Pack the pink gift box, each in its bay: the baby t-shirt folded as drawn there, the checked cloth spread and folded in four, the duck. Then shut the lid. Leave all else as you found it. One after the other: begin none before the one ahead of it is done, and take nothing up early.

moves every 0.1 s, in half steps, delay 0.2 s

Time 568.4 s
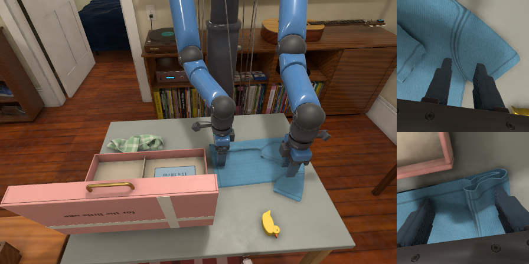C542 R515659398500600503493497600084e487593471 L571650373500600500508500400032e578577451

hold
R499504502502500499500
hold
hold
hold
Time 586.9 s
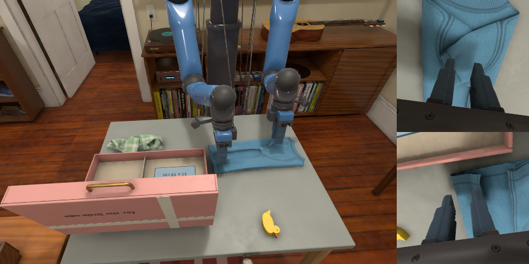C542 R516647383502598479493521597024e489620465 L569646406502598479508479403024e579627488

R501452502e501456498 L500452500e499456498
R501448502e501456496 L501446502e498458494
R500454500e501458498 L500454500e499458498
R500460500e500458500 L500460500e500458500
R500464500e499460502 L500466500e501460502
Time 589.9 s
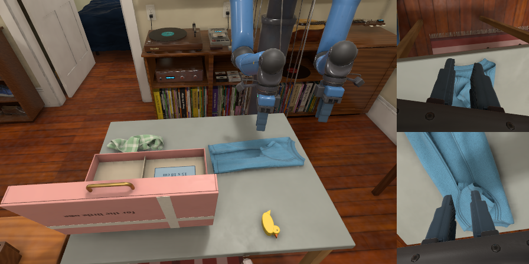C542 R552630406497598479515521596024e543603491 L609629416497598479485479403024e635609493

B493526487
B495519490
B497512494
B499505497
B500504495
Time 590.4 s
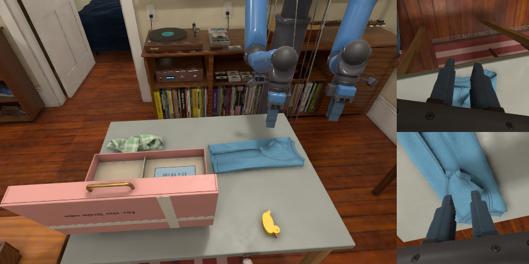C542 R560630409496598479520521596024e557603495 L618629417495598479480479404024e650609492

B501510487
B503519475
B505527465
B506533456
B507539447
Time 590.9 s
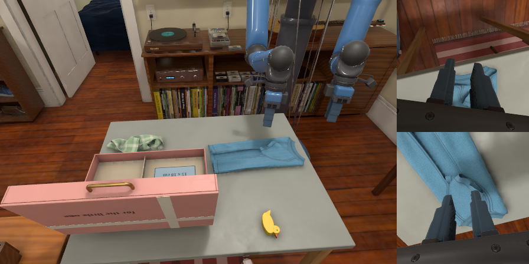C542 R557630411495598479526521594024e560603496 L615629415495598479475479406024e652609489

B509544439
B511549433
B512552429
B512554425
B512555423
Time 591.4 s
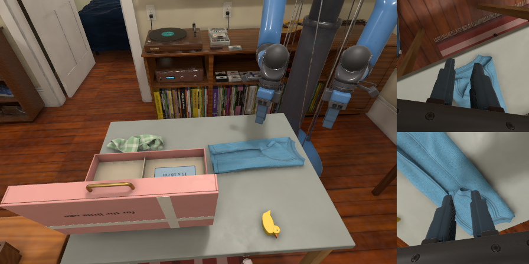C542 R551630415490598481546521586024e571603498 L608629406490598481454479414024e660609472

B513556422
B513556423
B512554425
B511551429
B510547434
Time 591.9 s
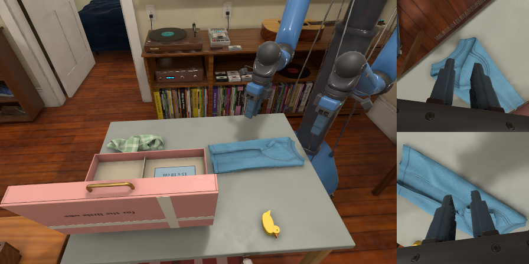C542 R545630422486598484567521571024e587603497 L597629398485598485433479429024e664609446

B509542441
B507537449
B505530458
B504523468
B503516478
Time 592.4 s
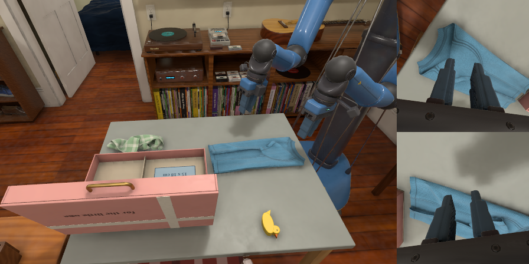C542 R540630431482598489583521551024e599603493 L585629394482598489417479448024e662609424

B501509488
B501505494
B503510492
B506521484
B510533475
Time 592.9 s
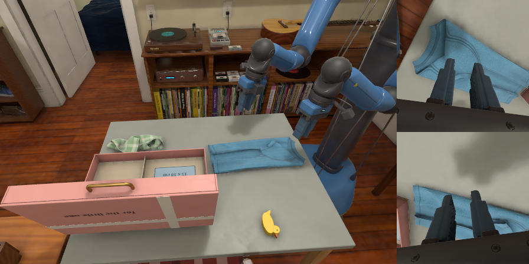C542 R539630433482598490586521546024e603603491 L581629394481598490414479453024e660609418

B514543467
B517551460
B519556455
B520559452
B520560451
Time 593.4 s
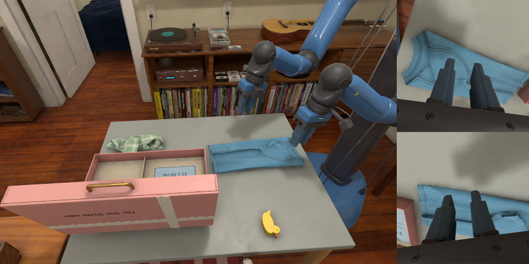C542 R538630427480598492591521536024e607603479 L575629383480598492409479464024e657609400

B520560451
B520558453
B519554456
B516547461
B513539468
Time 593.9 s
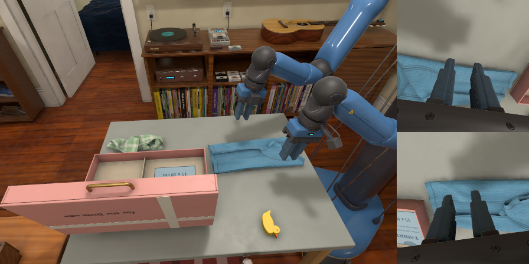C542 R535630419479598496596521518024e612603457 L563629368479598496404479481024e647609370

B509530476
B506520484
B502509492
hold
hold
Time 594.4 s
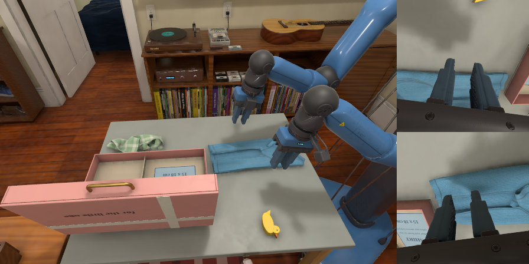C542 R532630414479598498597521509024e613603443 L555629361479598498403479491024e638609353

hold
hold
hold
R492504494499500498500 L487502504501500498500 B500500500
R484508494499500496503 L473502514501500496503
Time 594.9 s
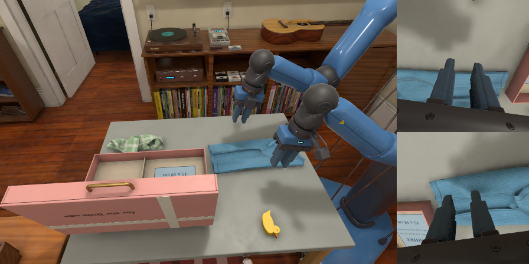C542 R532630415479598498597521509024e614603443 L556629362479598498403479491024e638609353

R477510494498500494500 L464504520503500495500
R476512494498500492504 L460508522503502495500
R475514492498500492500 L459510518503502495500
R476516490498500492500 L459512518502500493500
R478516489500502492500 L460514520502500493500
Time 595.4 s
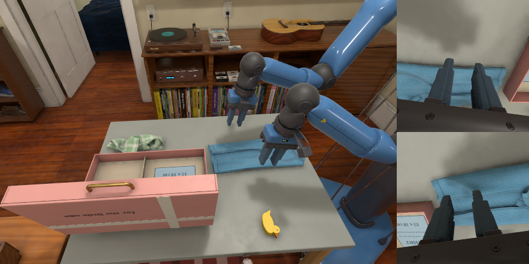C542 R527633414484599496598516508028e609600442 L547630366483599500402483491027e630607355

R478516489498502492504 L460516520505502495504
R479520491498500492500 L462518519504502493500
R479522493498500492500 L462520519502500493500
R481522491498500492500 L462522519502500493500
R485522492498500492504 L464524519504502493503
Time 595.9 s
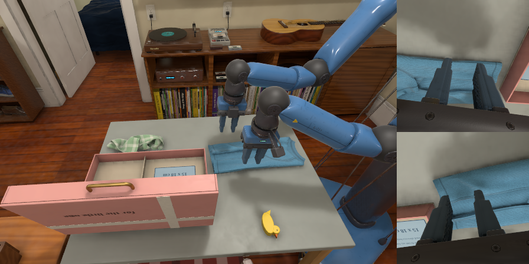C542 R521637411491600495599509508032e601595440 L537634371490599503401490492031e618601357

R485524492498500492500 L468526517505502495500
R488524493498500492500 L468526517505500495500
R490524494498500494500 L469526515502500493500
R490524494 L471526514503500495500
R490524494 L475528513
